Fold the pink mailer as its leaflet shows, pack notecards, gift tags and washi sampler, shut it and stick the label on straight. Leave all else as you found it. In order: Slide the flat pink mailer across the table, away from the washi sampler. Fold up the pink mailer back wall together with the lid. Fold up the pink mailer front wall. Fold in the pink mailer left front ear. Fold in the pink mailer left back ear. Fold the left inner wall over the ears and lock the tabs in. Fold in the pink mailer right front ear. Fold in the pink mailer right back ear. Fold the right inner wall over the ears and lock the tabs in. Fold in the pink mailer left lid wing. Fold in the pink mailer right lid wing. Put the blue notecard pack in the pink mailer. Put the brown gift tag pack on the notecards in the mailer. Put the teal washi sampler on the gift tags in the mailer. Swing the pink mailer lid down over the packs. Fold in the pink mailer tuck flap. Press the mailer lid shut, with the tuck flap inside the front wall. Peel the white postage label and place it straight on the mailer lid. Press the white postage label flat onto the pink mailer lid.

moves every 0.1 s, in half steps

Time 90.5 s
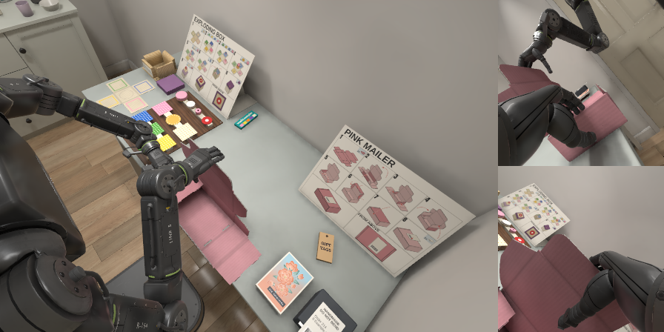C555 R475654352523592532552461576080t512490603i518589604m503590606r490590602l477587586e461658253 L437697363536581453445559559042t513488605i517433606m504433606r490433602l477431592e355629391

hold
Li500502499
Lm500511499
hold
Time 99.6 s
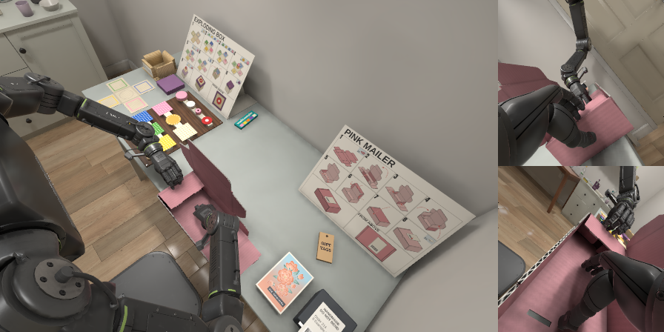C555 R471710329498600503436497577080t513489602i518589604m503590605r490590602l477587586e491642243 L441696360533584456442554561034t513488605i518434605m504447600r490433602l477431592e357628392

L517524483518506533500m501491505
Rt501504501 L515530485524506540500m501488507
L513538487528506540500m501484509
Rm500499502 L509544491530504540500m500480512
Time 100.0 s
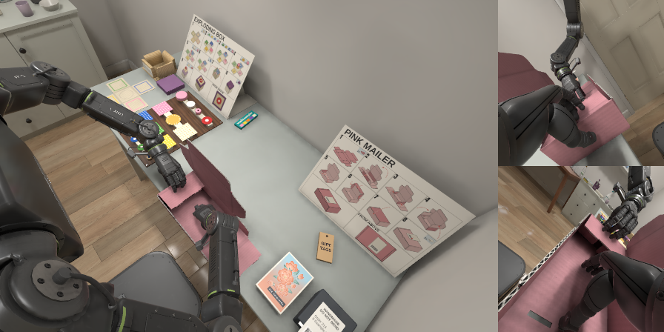C555 R471710329499600503436497577080t512489602i518589604m502590605r490590602l477587586e491642243 L442696358515593467435534568033t513487605i518434605m504451593r490432601l477431592e363622396

L504552494532502538500m500476514
R506504504500500500500 L506502504500500500500t500499500i500501500m500472515r500502501l500502500
R506504504t503504501 L504502506494500496500i500503501r500504502
Rm501498501 Lm500469517r499506501
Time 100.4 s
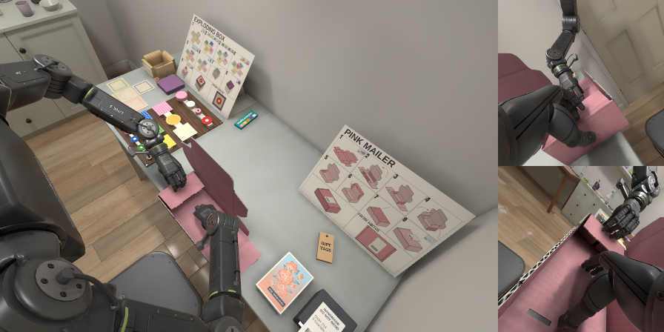C555 R471710329499600503436496577080t514490603i518589604m504590606r490590602l477587586e491642243 L442695359513595471434530569038t513487605i518434606m504439603r490434602l477433592e364619399

Li500502500m499470512r500502500
hold
Rm498498500 L500502498m499508499
Li500499500m500513498
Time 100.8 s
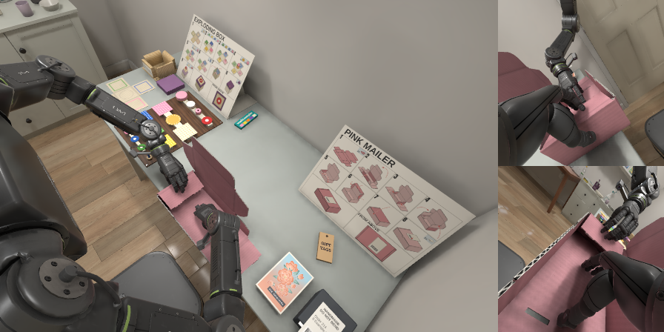C555 R472710330499600503436497577080t515491603i518589604m504591606r490590602l477587586e491642243 L443697359512595471434529569044t513487605i518435605m503425607r490434602l477433592e365619399

Rt498502500 Lm500513498
Rm498497500 Li499499500
Lm500505499
Rt497503501 Lm500506499
Lr499500500
Li501501500m500507499
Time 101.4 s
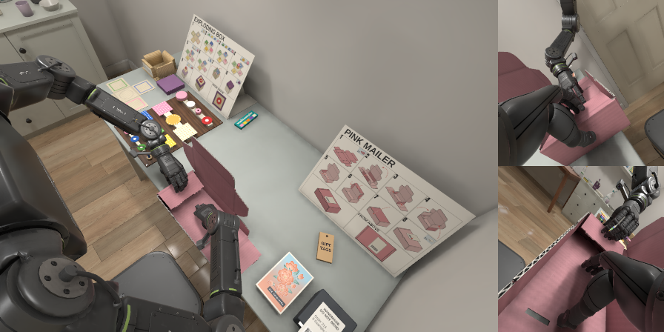C555 R472710330499600503436497577080t515491603i518589604m503590605r490590602l477587586e491642243 L443697358511595471434529569041t513487605i517434605m503431606r490435602l477433592e366619399

Lm500508498
Rt497503500
Rt496503500 Lm500508498r501500500
Rm499497501 Lm500508499
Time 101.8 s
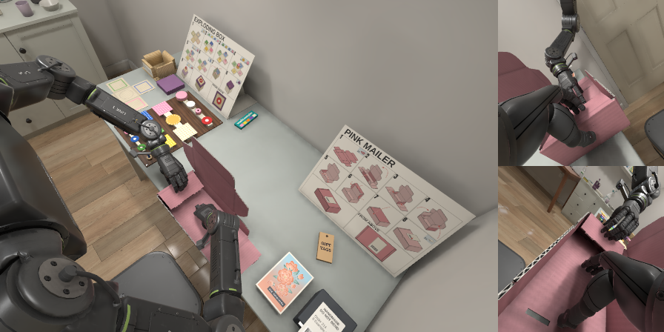C555 R472710330499600502436497577080t514491603i518589604m503590605r490590602l477587586e491642243 L443697358511595471434529569040t513487605i518435605m503433605r489435602l477433592e366619399

Lm500508499
hold
Rt496503500
Rt495503500 Lm500508498
Rm500496500
hold
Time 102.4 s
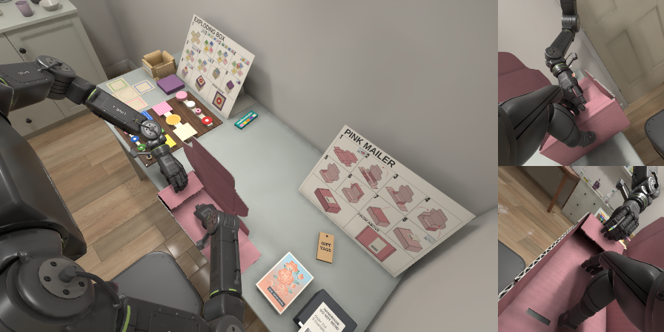C555 R472710329499600503437497577080t514491602i518589604m503590605r490590602l477587586e491642243 L443697358511595471434529569039t513487605i518435605m503435605r490435602l477433592e366619398

hold
Rm500497501
Lm500508499
Rm501497501
Rt495503500m501498501
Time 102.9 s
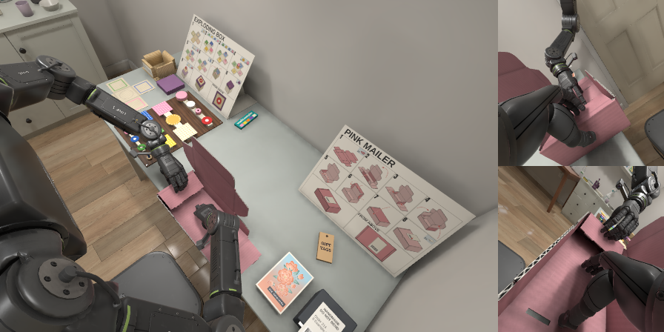C555 R472710330499600503437497577080t514491602i518589604m503589605r490590602l477587586e491642243 L443697358511595471434529569039t513487605i518435605m503435605r490435602l477433592e366619398

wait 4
Lm501507499
hold
hold
Rt495503500 Lm500506499
hold
Rm500499501
hold
hold
hold
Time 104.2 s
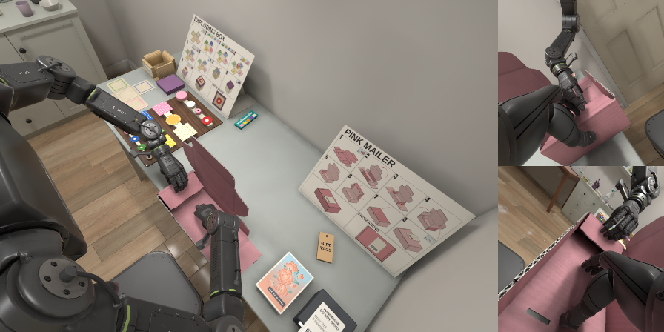C555 R472710330499600503437497577080t512492602i518589604m503589606r490590602l477587586e491642243 L443697358511595471434529569039t513487605i518435605m504435605r490435602l477433592e366619398

hold
Lm500505499
hold
hold
Lm500505498
hold
hold
Rm501500500
Rt497502500
hold
Lm499505500
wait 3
Rt497502501
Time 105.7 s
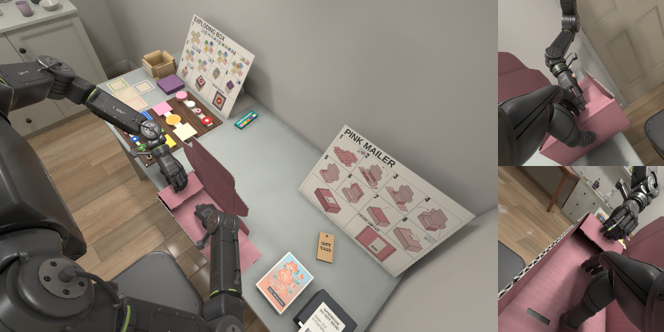C555 R472710330499600503437497577080t513492602i518589604m504589605r490590602l477587586e491642243 L443697358511595471434529569039t513487605i518435605m503435605r490435602l477433592e366619398

Rm500501500 Lm500504499
hold
Rm500501500
Rt498502500 Lm501504499
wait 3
Rm500501500 Lm500504500
hold
hold
Rm500502500
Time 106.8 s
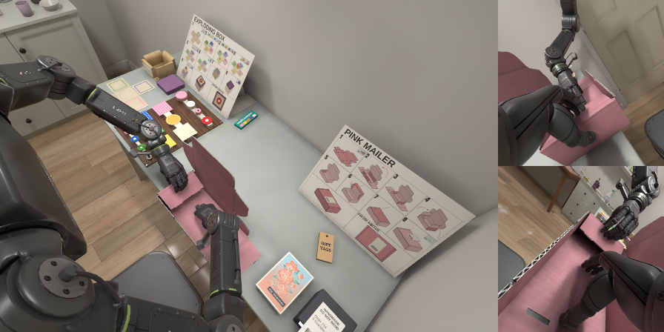C555 R472710330499600502437497577080t513492603i518589604m504589605r490590602l477587586e491642243 L443697358511595471434529569039t513487605i518435605m504435605r490435602l477433592e366619398

Lt500501500i500499500m500503500r500499500l500499500
L496506498500500504500
L494510498m499502500
L492514495500502506500
Rt498502500 L494516496504502506500
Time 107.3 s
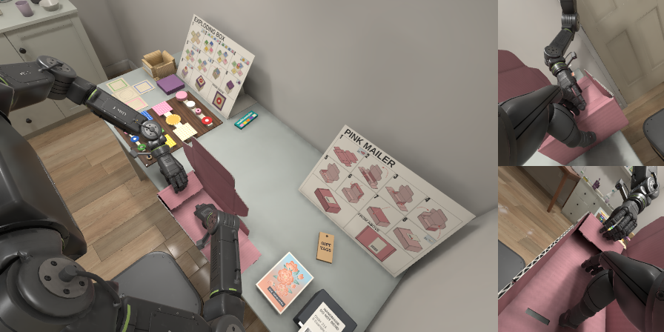C555 R472710330499600502437497577080t513492603i518589604m504589605r490590602l477587586e491642243 L443698358510595471434528569040t513487605i518434605m503435605r490434602l477432592e366620398

L496516496505502508500
L498516498509500511500m501502500
L498516500511500513500
L498516500513500513500
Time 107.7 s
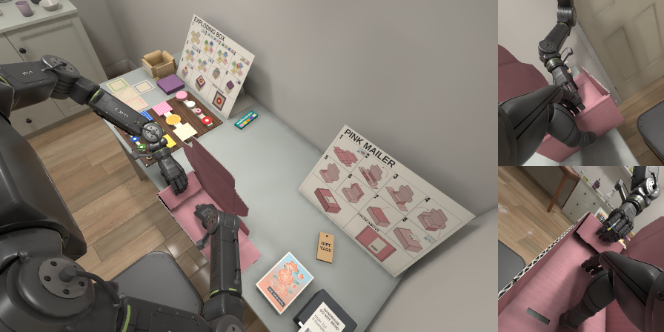C555 R472710330499600502437497577080t513492603i518589604m504590605r490590602l477587586e491642243 L442700358505597474433522571040t513487605i518434605m503434605r490434602l477432592e369619399

Rm499502500 L498516500513500513500
Rt499502500 L496516500513500513500
L496512502511500511500
Li499499500
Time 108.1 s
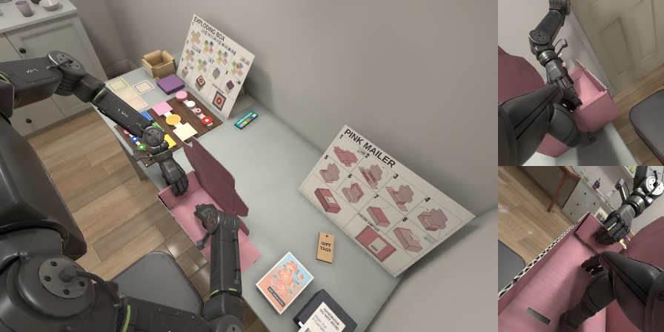C555 R472710330499600502437497577080t513492602i518589604m503590605r490590602l477587586e491642243 L442702358498598481432512572041t513487605i518434605m503434605r490433602l477432592e373616400

L498504502504500504500
Lm500501500
hold
Rt499501501m500501501
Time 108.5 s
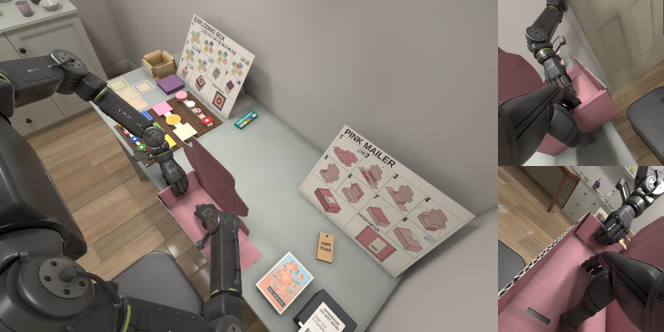C555 R472710330499600502436498577080t513492602i518589604m503590605r490590602l477587586e491642243 L442703358496598483432510572041t513487605i517433605m504434605r490433602l477432592e375616401

Rm500500501 Lr499500500
Li501501500
Rm500501500
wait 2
Rt499502500 Lr500500501
hold
Li499500500
Lr501500500
Rm500501499
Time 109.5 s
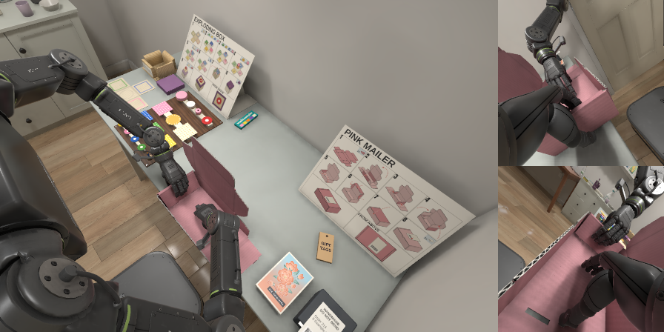C555 R472710330499600503437497577080t513492603i518589604m503590606r490590602l477587586e491642243 L442703358496598483432510572041t513487605i517433605m504434605r489433603l477432592e375616401

Lr501501499
hold
Rm500499500
R498504498
Lr499500500
Rt500502501m500499501
hold
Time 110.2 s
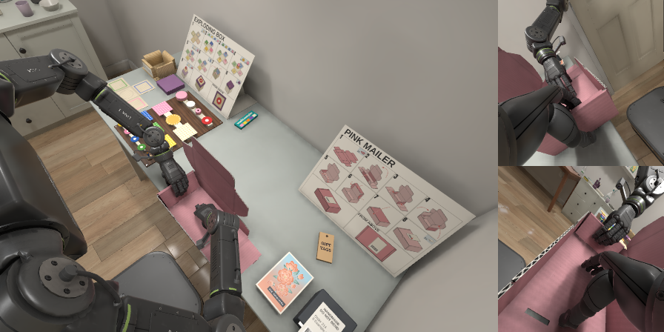C555 R472710330499600502437498577080t513492603i518589604m503590605r490590602l477587586e491642243 L442703358496598483432510572041t513487605i517433605m504433605r489433602l477432592e375616401

Lm499502499
Li501501500
Rt500502500
Rm500499500 Lm500502500
Lr501501500
hold
Rm500498501
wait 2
Li499501500m500502501
hold
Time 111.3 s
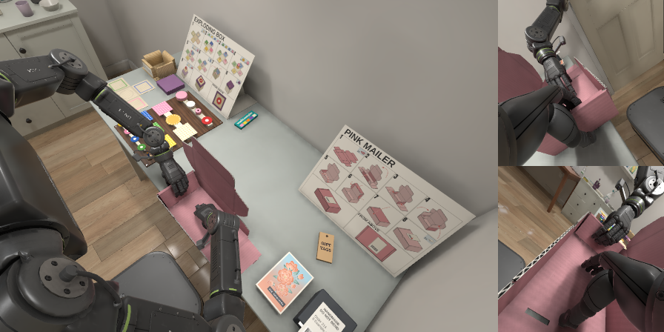C555 R472710330499600503436497577080t513492603i518589604m503590605r490590602l477587586e491642243 L442703358496598483432510572041t513487605i518433605m503433605r490433602l477432592e375616401

Rm501497500
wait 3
Rm500498501
hold
Lm501502499
R498506498 L498502500502500502500t500495500i500505500r500505500l500505500
R498510498 L498504500504500502500m500501500
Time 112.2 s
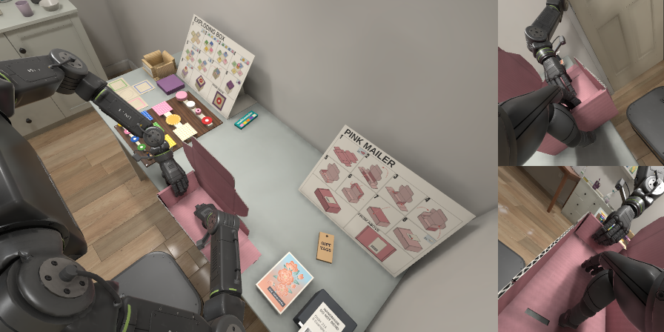C555 R472710330499600503436497577080t513492603i518589604m504590605r490590602l477587586e491642243 L442703358496598483431510572039t513486605i517435606m504434605r490434602l477434592e375616401

R498512498 L498506500506500504500t500495500i501500500r499500500l500505500
L498506500508500506500t500495500m499500500r500498500l500505500
L500506500508500506500t500496500i500498500r500498500l500505500
R498512498500500502500 L500508500508500506500t500496500l499500500
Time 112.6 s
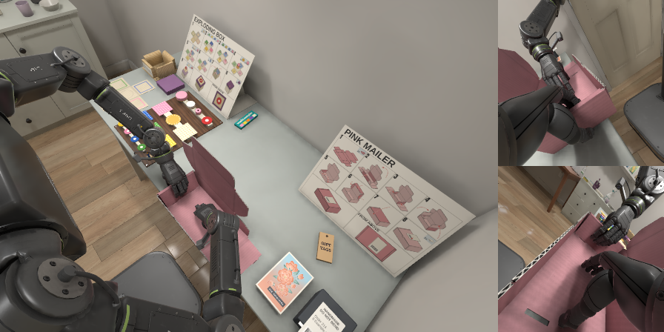C555 R472710330499600503436497577080t513491603i518589604m504589605r490590602l477587586e491642243 L441704358493599487431505573034t513480605i518434606m503434605r490433602l477438592e377614401

L500508500508500506500t500496500l500499500
L498508500507502508500t500495500
L498508500507502508500
Rm499499501 L498508500507500508500t500496500
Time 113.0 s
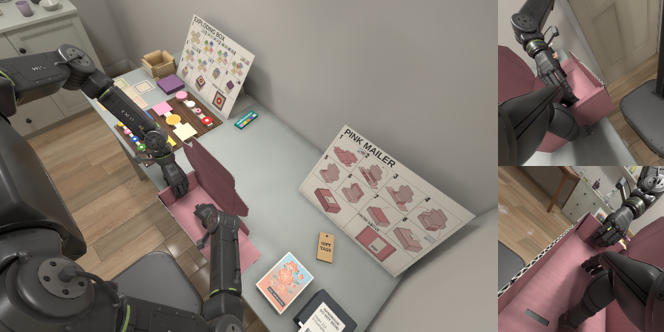C555 R472710330499600503437497577080t513491603i518589604m504589605r490590602l477587586e491642243 L441705359489599491432499573030t513475605i517433606m503433605r490433602l477437592e381612401

L498506500504500504500t500496500m501500500
L498504502500500500500t499496500
L498502502494500498500t499496500
L498502502492500495500t500496500
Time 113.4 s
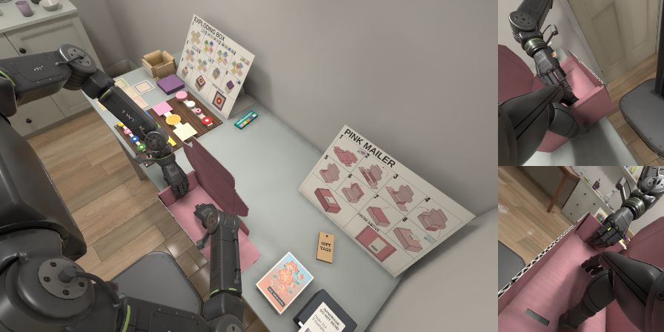C555 R472710330499600503436497577080t513491603i518589604m503589605r490590602l477587586e491642243 L441705359489599491432499573026t512471605i517433606m504432605r490433602l477436592e382612401

L498502502490500495500t500496500m499500500
L498502502490500495500t500495500
L498500502492500495500t500496500
L498500502492500495500t500499499
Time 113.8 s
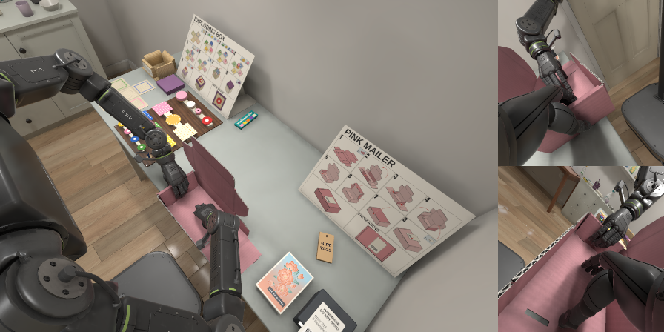C555 R472710330499600503436497577080t513491603i518589604m503589605r490590602l477587586e491642243 L441705359491599486432505573023t513468605i517433606m503432605r490433602l477436592e378615401

L498500502492500494500t502485494i500509499m501505500r500502500
Rt501502500m499500500 L498500502490500493500t504472484i500517496m501509498r500504499l500502500
L498498502490498493500t506464477i500523494m501512497r500506499l500503500
L498498502490498495500t505466478r500506499l500504500
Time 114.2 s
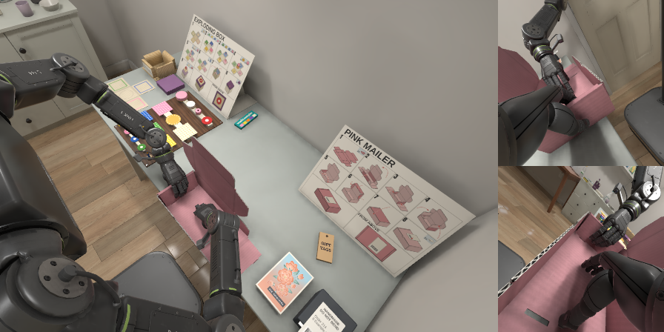C555 R472710330499600502436497577080t513491602i518589604m504589605r490590602l477587586e491642243 L441706359495598481432511573017t513464603i518435605m504434605r490434602l477436592e375618399

Rm499500501 L500498500490498495500m500511497r500506499
Rt501503501 L500496498490500493500r500506499l500504500
Lt505470480i499517495m500507498r500505500l500502500
Rm499501501 Lt505470480i499515496m500504499r500504500
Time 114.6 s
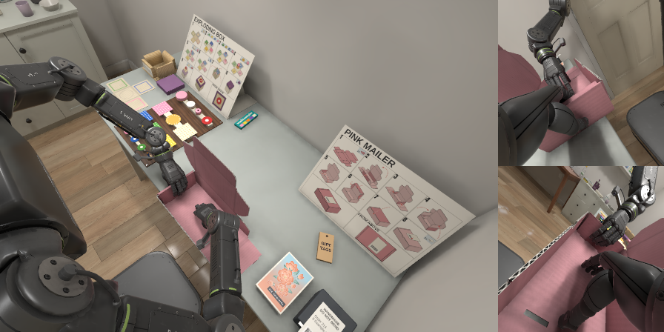C555 R472710330498600503436497577080t513490602i518589604m504588605r490590602l477587586e491642243 L440706359498597477433516572009t513462603i518441604m503440604r489440601l477439592e373620398

R500512496 Li499514496r500504500l500500501
hold
Rt500503501m499502501 Lr500502500l500501500
Lr501500500l501503499
hold
Lr500501500l500501500
Rm498503500 L504494496r500503499l500499500
hold
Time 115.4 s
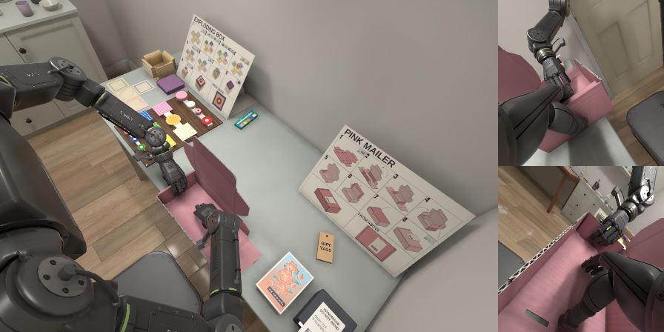C555 R472710330498600503436497577080t513491603i518589604m504589606r490590602l477587586e491642243 L440706359497597477433516573009t513462603i517441604m503440604r490440602l477438591e373620398

Rt500503501 Lt505471481r500502500
Rm498503500 Ll500502500
Lt505469480i500516495m500505499r500504499l500505500
Rt500503500m498504500 Lr500505499
hold
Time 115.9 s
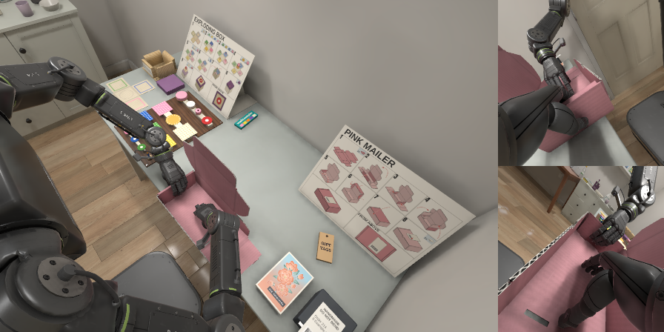C555 R472710330499600503436497577080t513491603i518589604m503589605r490590602l477587586e491642243 L440706359497597477433516573007t513462603i517443604m503442604r490442601l477440591e373620398

Li500514496
Lt505468480m500502499
Lr500501500l500501500
hold
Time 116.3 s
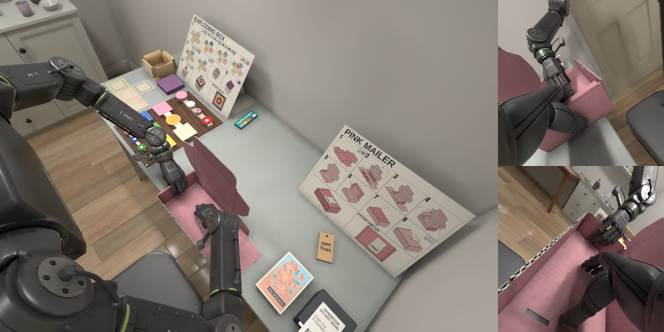C555 R472710330499600503436497577080t513491603i518589604m503590605r490590602l477587586e491642243 L440706359497597477433515573005t513461603i518444604m503443604r490443602l477441591e373620398

L504494496496498498500
Lt505469479l500502500
hold
hold
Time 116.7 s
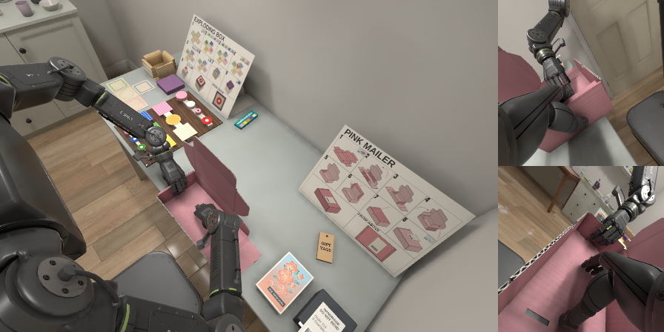C555 R472710330499600503436497577080t513491602i518589604m503590605r490590602l477587586e491642243 L440706359497597477433516573005t513461603i518444605m503443603r490443602l477441591e373620398

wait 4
Rm499502500
hold
Lm500501500
hold
hold
Ll501502500
Lt504469480
hold
Ll500502500
hold
L504496494502498502500t503477486i499508497m500499500l499500500
L506498492509498509500t501484492i499504499m500497501
Rm499501500 L506500492517498513500t501489495i499501499m500496501r501500500
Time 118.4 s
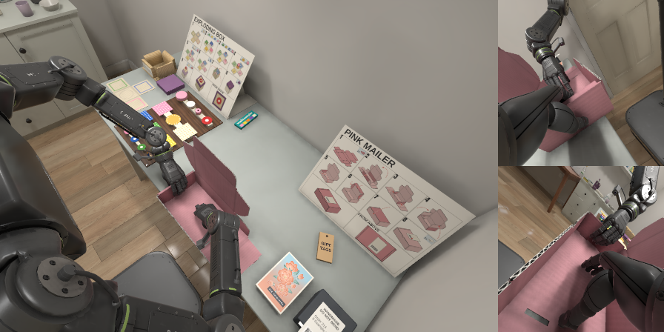C555 R472710330499600503436497577080t513491602i518589604m503590605r490590602l477587586e491642243 L440706359496598479433513573006t513461603i517443604m503441604r489443602l477440591e374619399

L507502490521498515500t500492497i500499500m500498500l500502500
L506502492519498513500t500494498m500498500l500500501
Lt500495498i500499500
Lt501493497r499500500l500498500
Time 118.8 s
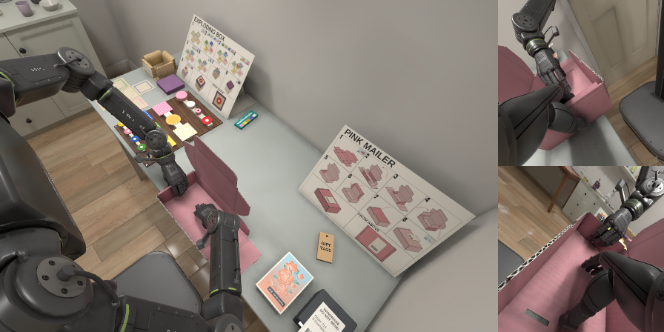C555 R472710330499600502436497577080t513491602i518589604m503590605r490590602l477587586e491642243 L441706359488599489432500573010t513463604i517442604m503439604r490442602l477440592e380614401

Rm499501501 Lt501494497i500499500m500499500
Lt500494498i500499500r499499500
Lt500495498m500499500
Li500499501
Lt500495499
Lt501490496i500502500m500501500r500501500l500501500
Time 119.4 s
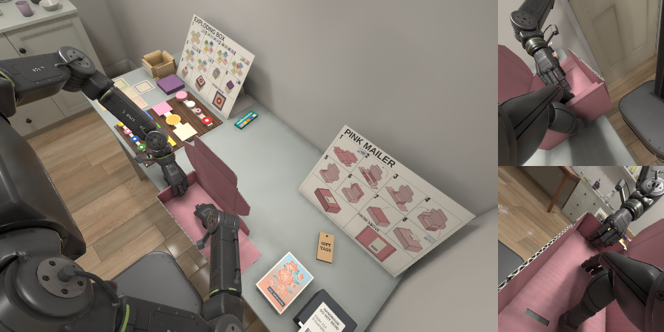C555 R472710330499600503436497577080t513491602i518589604m503590605r490590602l477587586e491642243 L441706359488599489432499573012t513464604i517440605m503437604r489442602l477439591e381613401

Lt503478489i500509497m500505499r500502500
Lt505466478i500516495m501508498r500504499l500502500
Lt505466477i500515495m501508498r500503499
Lt505467477i500515495m500506498r501505499l500502500
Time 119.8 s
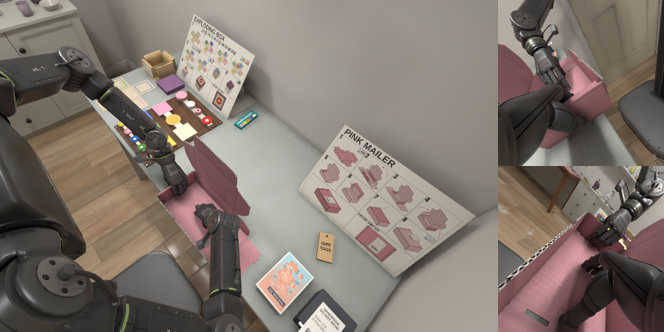C555 R472710330499600503436497577080t513491602i518589604m503590605r490590602l477587586e491642243 L440706359488599489432499573004t513460603i518444604m504443603r489443602l477441591e381614401

R500500498500500500500 L502500498t505468478i499516495m500505499l500502500
hold
Lr500505499
hold
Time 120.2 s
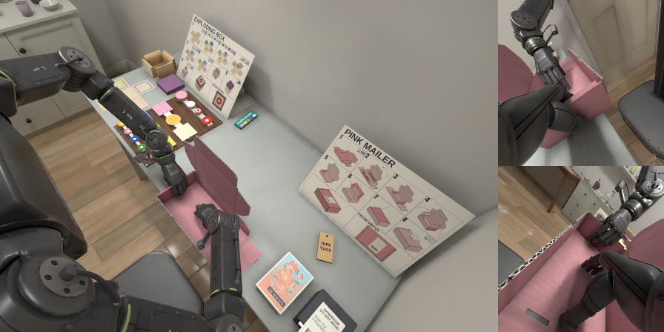C555 R472710330499600503436497577080t513492603i518589604m503590606r490590602l477587586e491642243 L440706360488599489432500573004t513459603i517443604m504442604r489443602l477442591e380614401

Li500517494r500506498
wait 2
R498506498 L502498494
R498512498502500500500t501501501 L505498492500500498500
L505496492496500494500
R498512498 L504496494491500491500
